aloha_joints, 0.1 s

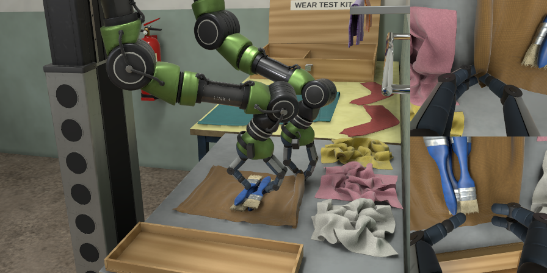R joints -21 0 78 14 -112 24, 369 -87 858, 7 0 -100, 100 -3 7, 39, tips 0 -29 129, 12 28 131, -12 28 131. L joints -16 12 59 8 -101 15, 448 105 825, 14 0 -99, -99 1 -14, 0, tips 0 6 146, 12 -4 147, -12 -6 147. Torso joints 824. Base. Camera 628 -1185 1405, -32 89 -34, 95 32 -5
[-0.279, 0.205, 1.023, 0.145, -1.769, 0.260, 0.00, 0.000, 0.006, 0.146, 0.012, -0.004, 0.147, -0.012, -0.006, 0.147, -0.365, 0.005, 1.363, 0.252, -1.946, 0.420, 0.31, 0.000, -0.029, 0.129, 0.012, 0.028, 0.131, -0.012, 0.028, 0.131, 0.824, 0.000, 0.000, 0.000]

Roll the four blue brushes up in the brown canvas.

[-0.279, 0.204, 1.025, 0.145, -1.769, 0.260, 0.00, 0.000, -0.018, 0.132, 0.012, 0.014, 0.137, -0.012, 0.014, 0.137, -0.310, 0.019, 1.364, 0.197, -1.945, 0.356, 0.32, 0.000, -0.029, 0.130, 0.012, 0.027, 0.131, -0.012, 0.028, 0.131, 0.824, 0.000, 0.000, 0.000]
